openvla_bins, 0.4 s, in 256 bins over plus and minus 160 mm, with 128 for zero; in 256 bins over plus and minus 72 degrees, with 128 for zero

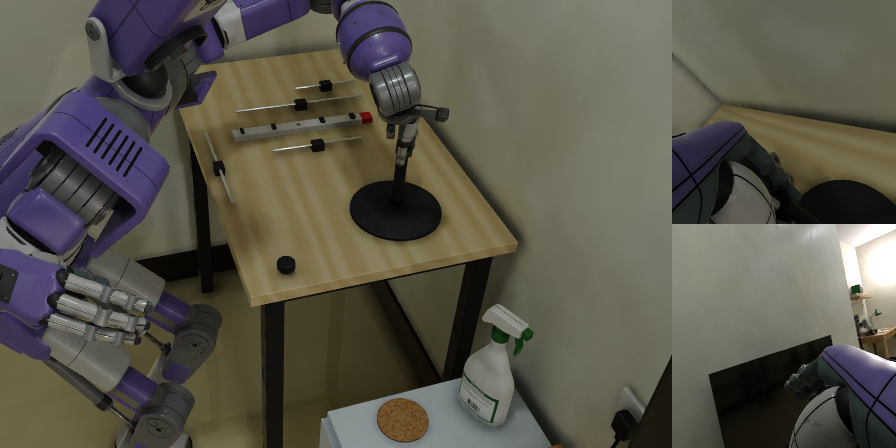R -233 78 867, 75 26 61, 58 19 -79, 96, tips 15 -12 123, 21 106 124, 4 106 125, -13 107 122. L 123 -130 1493, -5 76 64, -23 62 -75, 16, tips 15 -29 125, 24 -60 127, 6 -61 126, -10 -40 66. Base. Camera 997, 5 -76 -65

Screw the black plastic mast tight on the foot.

128 128 128 128 128 128 255 128 128 128 128 128 128 128 128 128 128 128 128 129 128 129 125 182 174 0 131 98 114 125 141 122 127 141 120 128 128 126 128 128 128
